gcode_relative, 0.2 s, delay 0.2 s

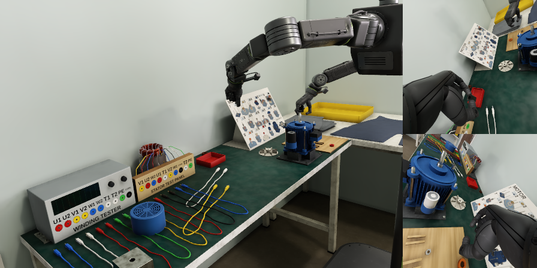R 478 -195 163, -3 0 -100, 61 79 -2, 13, tips 15 22 91, 14 58 92, 6 36 63, -8 34 55, -18 33 50. L 508 321 320, 0 0 -100, -76 65 -1, 4, tips 14 -27 90, 15 -48 92, 5 -38 52, -9 -35 47, -18 -35 42. Base. Camera -338 1377 627, 68 -67 -29, -72 -69 -8

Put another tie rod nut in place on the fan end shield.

T1 G91 G1 X-3.9 Y-37.0 Z-25.0 A-0.1 B-0.5 C-0.4 S12.8
T2 G91 G1 X0.0 Y0.0 Z0.0 A0.0 B0.0 C0.0 S0.0
